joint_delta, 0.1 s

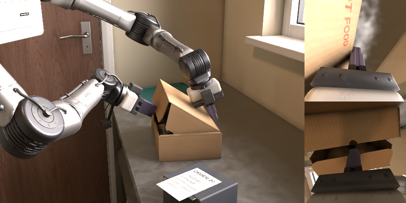R joints 40 4 -90 100 -13 -67 70, 406 177 112, 71 47 -52, -55 84 0, 0. L joints 55 39 -78 88 44 -73 -15, 586 247 86, 33 13 -94, 87 34 35, 0. Torso joints 394. Base. Camera 704 -791 466, -27 91 -31, 96 28 -2

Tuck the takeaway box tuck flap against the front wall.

R510493511494574474469500 L492502492518456503529500 B500500500
